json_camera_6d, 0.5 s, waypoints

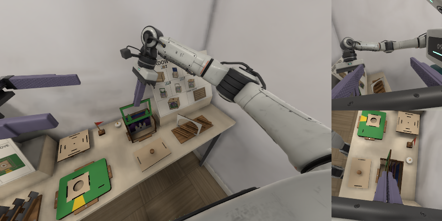R -132 -33 497, -34 80 50, -51 -60 62, 3. L -203 -28 216, 96 -14 25, 28 65 -71, 128. Base. Camera 558, 0 -72 -70
{"right": {"position": [-0.132, -0.033, 0.497], "rotation": [-0.791, 0.039, -0.611, -0.507, -0.602, 0.618], "gripper": 0.003}, "left": {"position": [-0.203, -0.028, 0.216], "rotation": [0.060, -0.744, -0.665, 0.277, 0.652, -0.705], "gripper": 0.128}, "base": [0.000, 0.000, 0.000]}

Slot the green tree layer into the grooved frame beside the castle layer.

{"right": {"position": [-0.132, 0.019, 0.547], "rotation": [-0.779, 0.055, -0.624, -0.514, -0.625, 0.587], "gripper": 0.000}, "left": {"position": [-0.203, -0.028, 0.216], "rotation": [0.060, -0.744, -0.665, 0.280, 0.652, -0.705], "gripper": 0.128}, "base": [0.000, 0.000, 0.000]}
